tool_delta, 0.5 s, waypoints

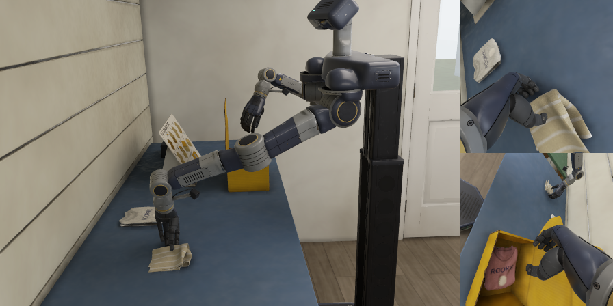R 85 456 1893, -17 95 26, -40 18 -90, 45, tips 15 17 124, 21 76 126, 4 77 125, -13 77 121, -27 79 109. L -219 701 1321, 1 95 -31, 1 -31 -95, 53, tips 15 -13 124, 21 -81 125, 4 -81 125, -13 -82 122, -27 -83 109. Base. Camera 728, -1 29 96, 100 4 0

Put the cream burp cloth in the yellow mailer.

R500500500t500500500m500500500r500500500l500500500 L500504506500500500484t500487499i500507499m500505500r500508500l500508500 B500500500
